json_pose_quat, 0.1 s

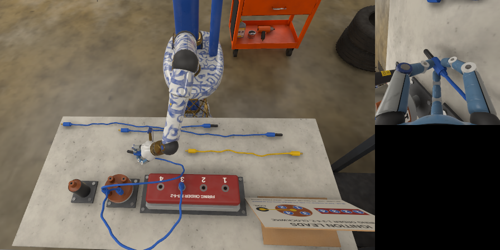R 532 -217 42, -18 -68 -71, 18 69 -70, 19, tips 0 -16 145, 17 7 146, -16 7 146. Base. Camera 965 66 1014, -52 -5 -85, -3 100 -3
{"arm": {"position": [0.532, -0.217, 0.042], "rotation": [0.050, -0.118, -0.918, 0.376], "gripper": 0.019, "thumb": [0.000, -0.016, 0.145], "index": [0.017, 0.007, 0.146], "middle": [-0.016, 0.007, 0.146]}, "base": [0.000, 0.000, 0.000]}

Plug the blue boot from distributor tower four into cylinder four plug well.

{"arm": {"position": [0.533, -0.216, 0.055], "rotation": [0.051, -0.118, -0.918, 0.376], "gripper": 0.004, "thumb": [0.000, -0.014, 0.144], "index": [0.007, 0.004, 0.141], "middle": [-0.007, 0.003, 0.141]}}
